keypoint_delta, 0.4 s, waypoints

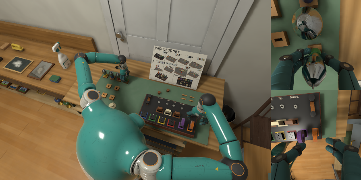R 294 905 377, -1 100 0, 93 1 -38, 51, tips 0 -35 145, 12 34 147, -12 34 146. L -174 1064 858, 0 100 0, 51 0 86, 24, tips 0 21 145, 12 -20 146, -12 -21 146. Base. Camera 1118, -7 82 56, 100 8 0

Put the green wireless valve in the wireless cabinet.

R500500500496499501504500498t500500500i500500499m500500500 L517443467500500481498500521t500492497i500506498m500507498 B500500500
